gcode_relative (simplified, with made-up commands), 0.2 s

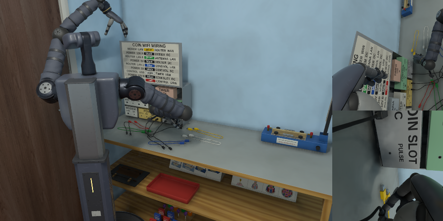R 442 -468 809, -30 -64 -71, 90 -43 0, 0, tips 14 35 124, 16 56 125, 7 43 69, -9 40 61, -21 39 55. L 424 -93 1450, 15 16 -97, -13 98 15, 96, tips 15 12 123, 21 -106 124, 4 -106 125, -13 -107 122, -28 -104 102. Base. Camera -1350 -373 1599, 94 -1 -35, -2 -100 -3

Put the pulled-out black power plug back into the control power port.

T1 G91 G1 X5.9 Y10.5 Z20.3 A0.0 B-0.1 C8.3 S0.0
T1 M100 (middle) 0.0 0.1 -2.6
T1 M100 (ring) 0.1 -0.1 -1.7
T1 M100 (little) -0.5 0.1 -1.6
